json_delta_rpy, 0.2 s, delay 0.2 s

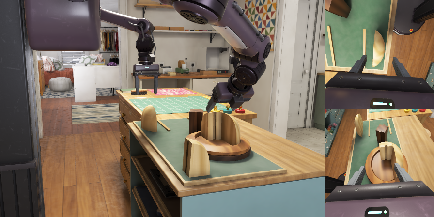R 521 -49 183, 2 76 -65, 100 -2 1, 80. L 375 384 179, 0 -12 -99, -100 0 -1, 71. Base. Camera 51 -925 382, 29 94 -20, 96 -29 1

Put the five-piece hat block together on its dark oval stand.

{"right": {"position": {"x": -34.5, "y": -29.8, "z": -11.1}, "rotation": {"roll": -0.1, "pitch": 0.3, "yaw": -0.2}, "grip": 0.84}}
